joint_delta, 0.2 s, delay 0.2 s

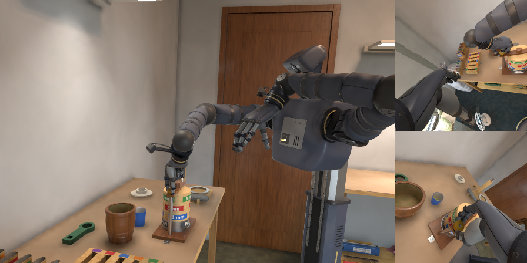R joints 92 2 -108 59 85 -109 153, 577 -87 190, 0 0 -100, -16 -99 0, 21, tips 12 28 124, 25 63 125, 6 65 125, -10 43 56, -22 42 51. L joints 116 50 -88 135 81 -91 85, 402 144 382, 0 0 -100, -100 0 0, 96, tips 15 12 123, 21 -106 124, 4 -106 125, -13 -107 122, -28 -104 102. Torso joints 745. Base. Camera 914 846 528, -42 -90 -12, -91 42 4

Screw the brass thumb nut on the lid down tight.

R504506500519494504490507t500496500i500504500m501504500r500500500l500500500 L500501500500500500499500 B500500500
